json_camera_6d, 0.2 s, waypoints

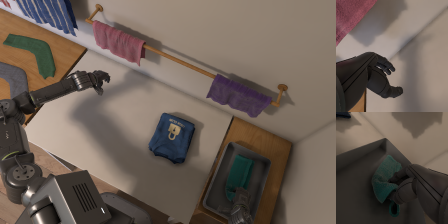R 300 371 1127, 0 30 95, 45 -85 27, 5, tips 8 32 103, 21 47 105, 3 52 106, -11 47 102, -23 46 92. L -310 -132 1229, -6 38 92, -44 82 -37, 39, tips 12 -14 105, 18 -65 105, 3 -65 105, -11 -66 102, -23 -67 92. Base. Camera 1999, 8 -42 -90
{"right": {"position": [0.300, 0.371, 1.127], "rotation": [-0.894, -0.429, 0.132, 0.449, -0.852, 0.269], "gripper": 0.005, "thumb": [0.008, 0.032, 0.103], "index": [0.021, 0.047, 0.105], "middle": [0.003, 0.052, 0.106], "ring": [-0.011, 0.047, 0.102], "little": [-0.023, 0.046, 0.092]}, "left": {"position": [-0.310, -0.132, 1.229], "rotation": [0.897, 0.425, -0.121, -0.438, 0.820, -0.370], "gripper": 0.039, "thumb": [0.012, -0.014, 0.105], "index": [0.018, -0.065, 0.105], "middle": [0.003, -0.065, 0.105], "ring": [-0.011, -0.066, 0.102], "little": [-0.023, -0.067, 0.092]}, "base": [0.000, 0.000, 0.000]}

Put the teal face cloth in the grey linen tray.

{"right": {"position": [0.297, 0.377, 1.131], "rotation": [-0.894, -0.428, 0.134, 0.448, -0.847, 0.286], "gripper": 0.000, "thumb": [0.016, 0.062, 0.087], "index": [0.016, 0.034, 0.098], "middle": [0.004, 0.042, 0.101], "ring": [-0.010, 0.043, 0.101], "little": [-0.023, 0.045, 0.092]}, "left": {"position": [-0.310, -0.132, 1.229], "rotation": [0.897, 0.424, -0.122, -0.437, 0.820, -0.370], "gripper": 0.039, "thumb": [0.013, -0.014, 0.105], "index": [0.018, -0.065, 0.105], "middle": [0.003, -0.065, 0.105], "ring": [-0.011, -0.065, 0.102], "little": [-0.023, -0.067, 0.092]}, "base": [0.000, 0.000, 0.000]}
